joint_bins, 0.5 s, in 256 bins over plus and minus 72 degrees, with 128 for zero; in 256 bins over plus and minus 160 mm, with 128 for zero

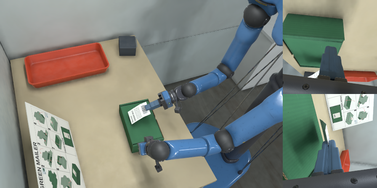R joints -32 -2 108 -29 -44 121, 570 3 946, 91 17 -38, 37 7 93, 0. L joints 11 28 83 34 -106 -83, 612 194 927, 13 -52 -85, 99 14 7, 0. Torso joints 677. Base. Camera 770 683 1996, -14 -58 -80, -99 11 8

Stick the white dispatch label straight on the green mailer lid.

128 125 121 124 138 134 0 108 132 120 122 145 146 1 128 128 128 128
